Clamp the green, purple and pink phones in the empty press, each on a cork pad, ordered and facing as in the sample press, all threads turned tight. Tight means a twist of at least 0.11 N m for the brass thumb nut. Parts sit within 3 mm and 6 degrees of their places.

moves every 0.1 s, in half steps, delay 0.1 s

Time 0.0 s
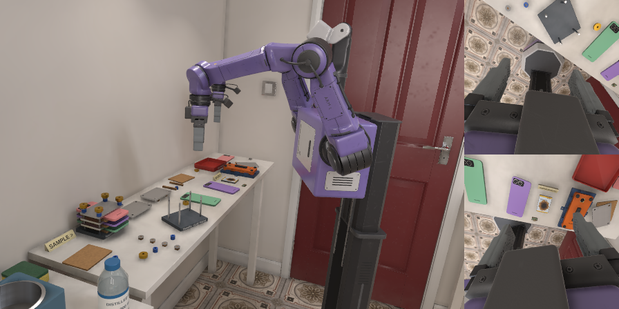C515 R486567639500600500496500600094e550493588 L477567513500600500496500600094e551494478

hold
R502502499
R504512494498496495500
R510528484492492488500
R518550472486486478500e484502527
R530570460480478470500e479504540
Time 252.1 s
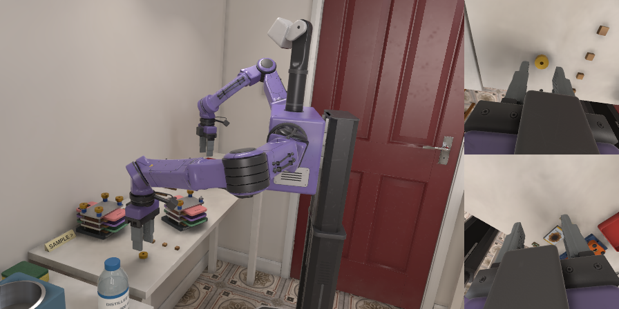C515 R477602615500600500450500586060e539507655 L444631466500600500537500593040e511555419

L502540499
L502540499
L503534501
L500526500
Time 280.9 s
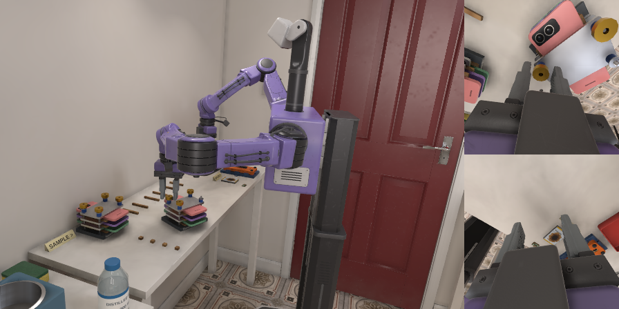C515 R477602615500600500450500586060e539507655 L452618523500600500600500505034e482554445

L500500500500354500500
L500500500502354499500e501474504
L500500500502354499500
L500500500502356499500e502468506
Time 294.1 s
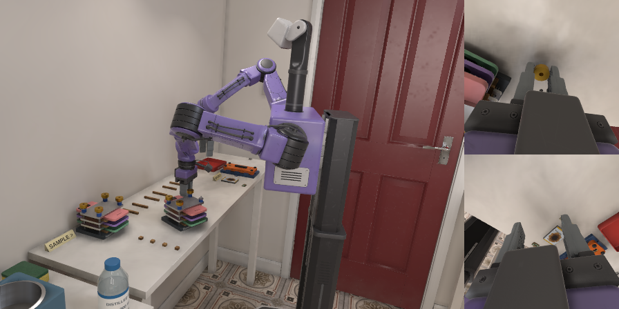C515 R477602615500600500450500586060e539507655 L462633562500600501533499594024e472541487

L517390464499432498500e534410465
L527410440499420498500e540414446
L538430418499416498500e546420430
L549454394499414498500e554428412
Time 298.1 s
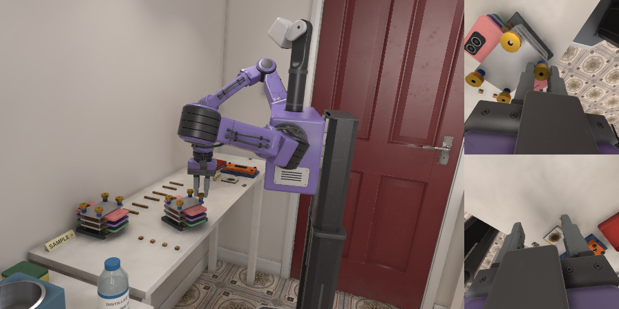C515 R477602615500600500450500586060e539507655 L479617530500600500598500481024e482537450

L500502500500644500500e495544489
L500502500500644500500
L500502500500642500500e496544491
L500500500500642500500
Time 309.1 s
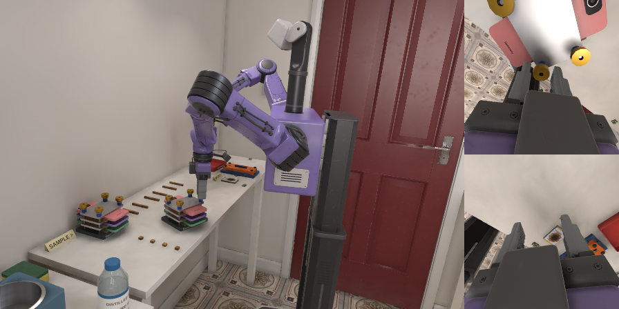C515 R477602615500600500450500586060e540508655 L479617530500600500481500598034e488518459

L500500500500448500500
hold
hold
hold
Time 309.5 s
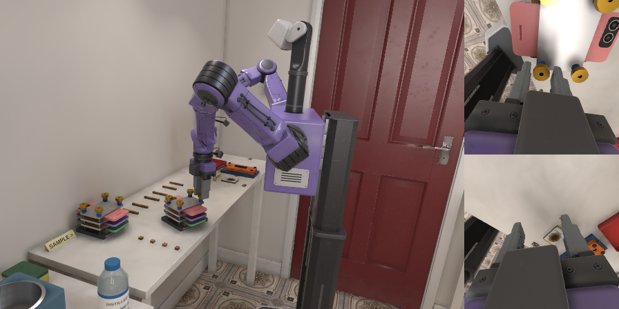C515 R477602615500600500450500586060e540508655 L479617530500600500434500575034e490513463

hold
L500500500500548500486
L500500500500594500500e482538471
L500500500500630500500
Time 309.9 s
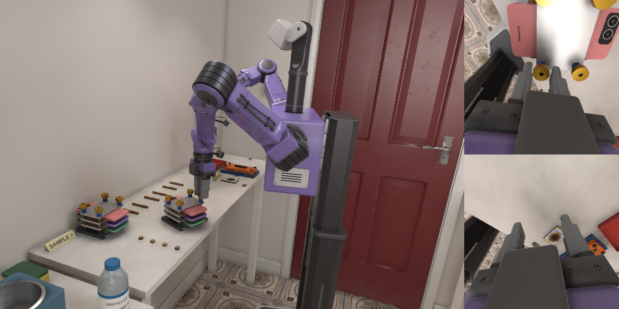C515 R477602615500600500450500586060e540508655 L479617530500600500444500583024e490514462

L500500500502640499500e476558461
L500500500500644500500e478558464
L500500500500644500500
L500500500500646500500e485552474
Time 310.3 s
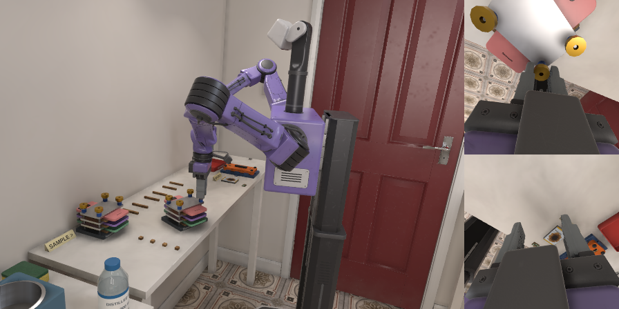C515 R477602615500600500450500586060e540508655 L479617530500600500521500598024e486522456

L500500500500646500500
L500500500500646500500e487552477
L500500500500644500500
L500500500500644500500e490548485
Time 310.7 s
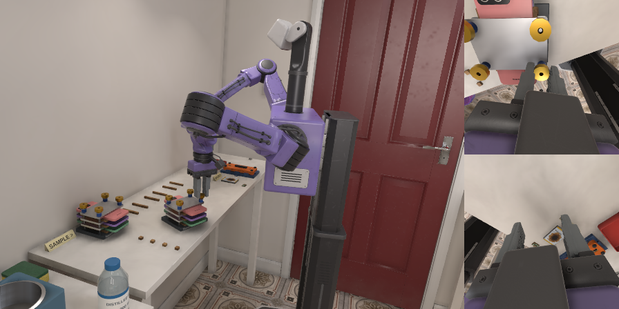C515 R477602615500600500450500586060e540508655 L479617530500600500587500549024e484531452

L500500500500644500500
L500500500500646500500e493548486
L500500500500646500500
L500500500500646500500e495542489
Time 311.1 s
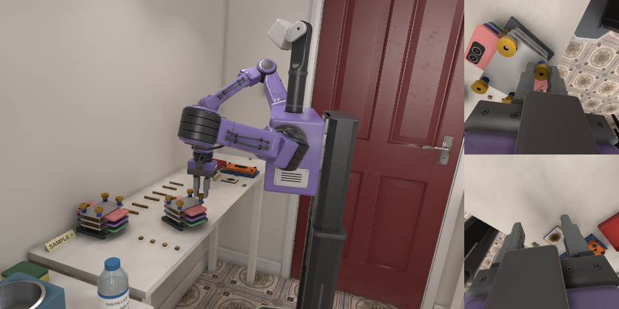C515 R477602615500600500450500586060e540508655 L479617530500600500597500477024e483538449

L500500500500646500500
L500500500500646500500e496542491
L500500500500644500500
L500500500500644500500e497542492
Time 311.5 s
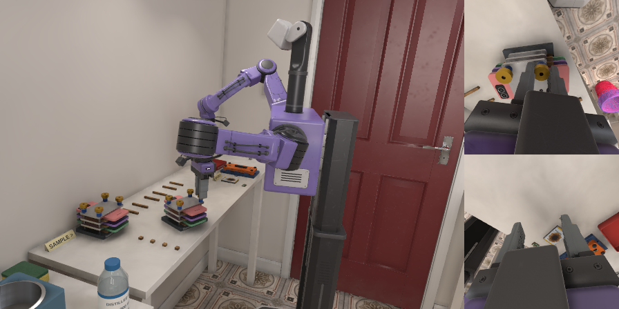C515 R477602615500600500450500586060e540508655 L479617530500600500537500407024e482545448

L500500500500646500500
L500500500500646500500e498540494
L500500500500646500500
L500500500500644500500e500540493
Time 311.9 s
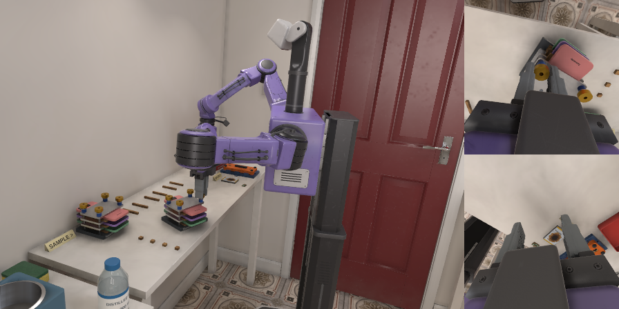C515 R477602615500600500450500586060e540508655 L479617530500600500455500411024e481551447

L500500500500644500500
L500500500500646500500
L500500500500638500500e502538499
L500500500500598500500
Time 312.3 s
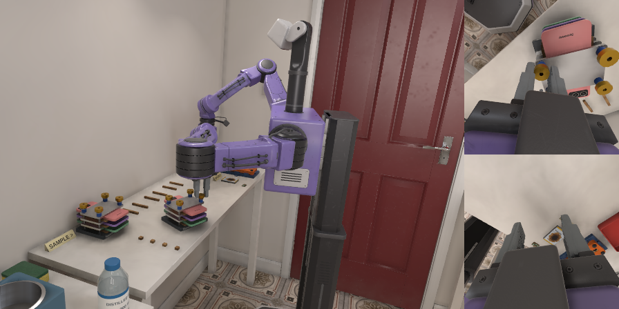C515 R477602615500600500450500586060e539508655 L479617530500600500403500474024e481557446

L500500500500552500500
hold
hold
hold
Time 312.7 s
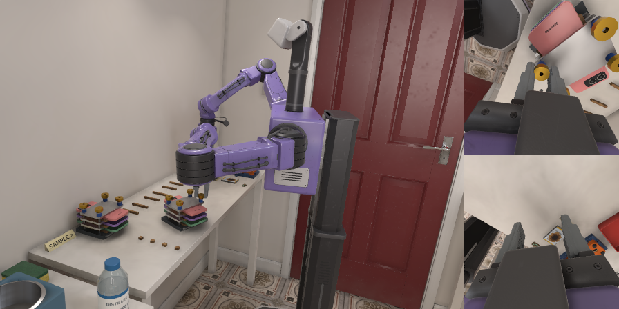C515 R477602615500600500450500586060e539507655 L479617530500600500400500506024e481561446

hold
L500500500500454500510
L500500500500406500500
L500500500500370500500e499468498
L500500500500360500500
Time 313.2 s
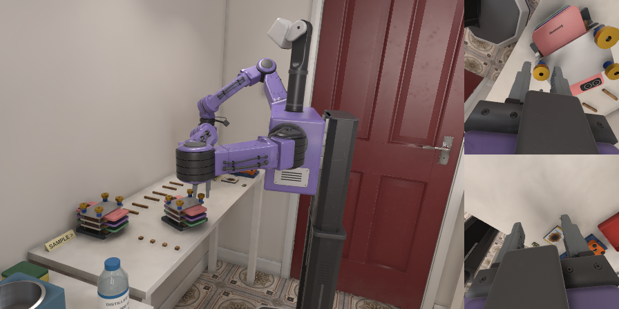C515 R477602615500600500450500586060e539507655 L479617530500600500401500485034e481559446

L502500499500356500500
L500500500500356500500e500468500
L500500500500356500500
L500500500500356500500
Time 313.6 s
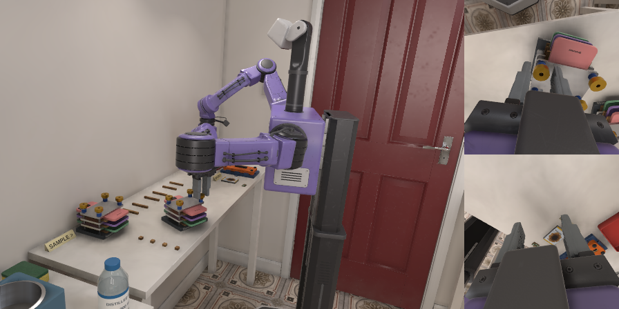C515 R477602615500600500450500586060e539507655 L479617530500600500444500417034e481553447

L500498500500354500500e502466503
L500498500500354500500
L500500500500354500500
L500500500500356500500e504460509
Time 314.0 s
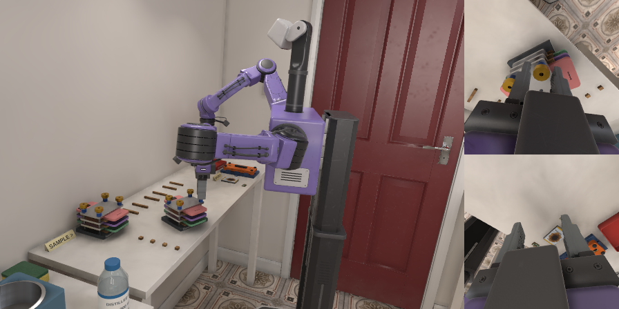C515 R477602615500600500450500586060e539508655 L479617530500600500525500403034e481547447

L500500500500356500500
L500500500500356500500e505462511
L500498500500354500500e505462511
L502500499500354500500
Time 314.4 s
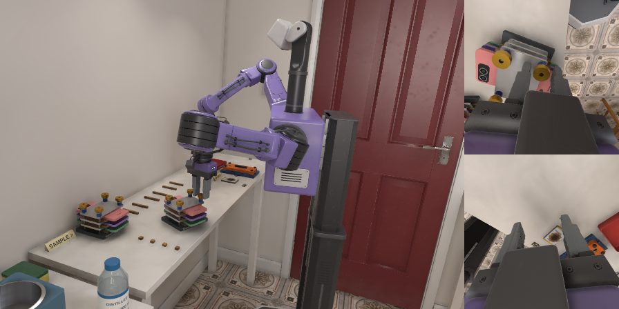C515 R477602615500600500450500586060e539508655 L479617530500600500589500454034e482540449

L502498499500354500500e507460514
L500500500500356500500
L500500500500356500500e510458518
L500500500500356500500
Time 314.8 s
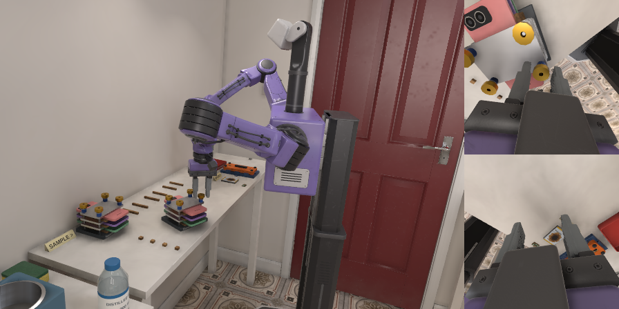C515 R477602615500600500450500586060e539508655 L479617530500600500596500527034e483533451

L500498500500356500500e512454521
L500498500500354500500
L500498500500354500500e515452526
L500500500500354500500
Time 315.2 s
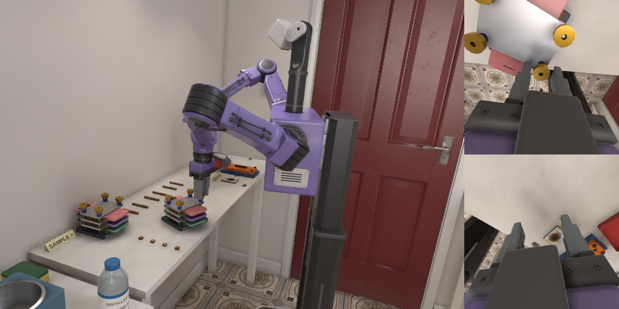C515 R477602615500600500450500586060e539508655 L479617530500600500535500594034e485525455

L500500500500356500500e520452530
L500500500500364500500
L500500500500402500500
hold
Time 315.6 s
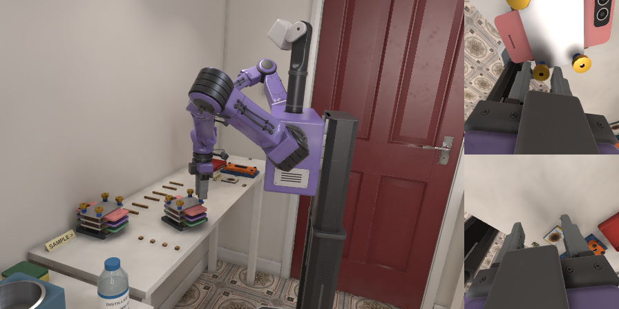C515 R477602615500600500450500586060e540508655 L479617530500600500453500588034e489517461

hold
hold
hold
L500498500501500502500
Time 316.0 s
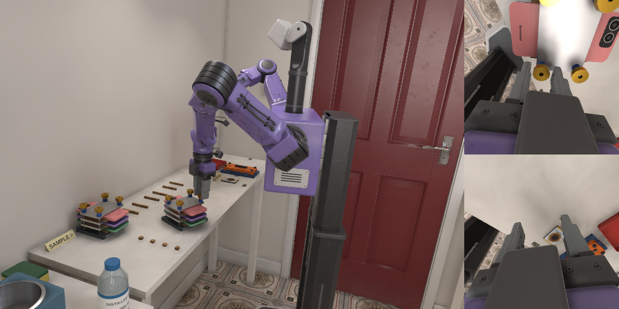C515 R477602615500600500450500586060e540508655 L479617530500600500434500575034e490514463

hold
hold
hold
L500500500500546500486e486524483
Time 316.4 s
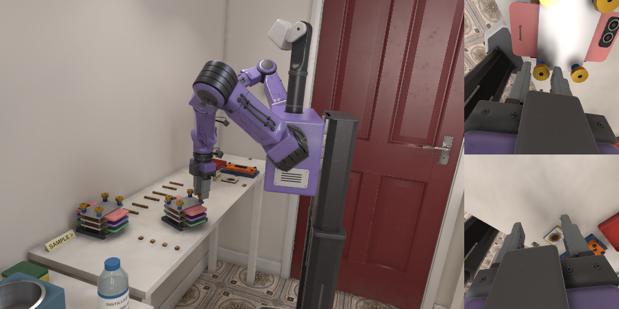C515 R477602615500600500450500586060e540508655 L479617530500600500434500575034e490513462

L500500500499594498500
L500502500499630498500e474556465
L500502500500642500500
L500502500502644499500e481558465
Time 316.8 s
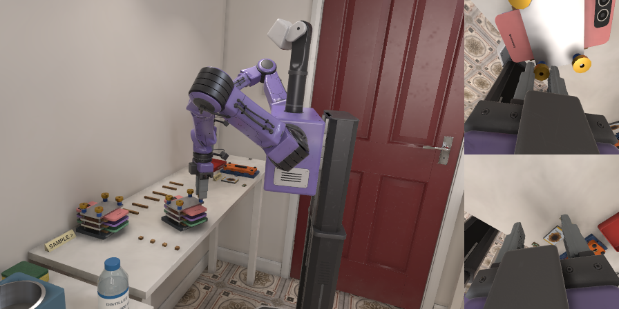C515 R477602615500600500450500586060e539508655 L479617530500600500470500595024e488518459

L500502500502644499495
L500502500500644500500e484554472
L500502500500644500500
L500502500500646500500e487552477
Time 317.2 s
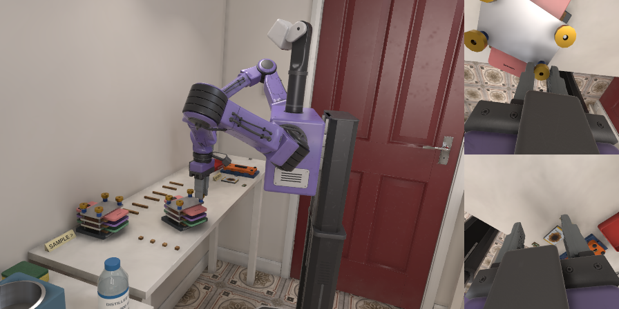C515 R477602615500600500450500586060e540508655 L479617530500600500551500586024e485527454

L500502500500646500500
L500502500500646500500e490550482
L500502500500644500500
L500502500500644500500e493546486
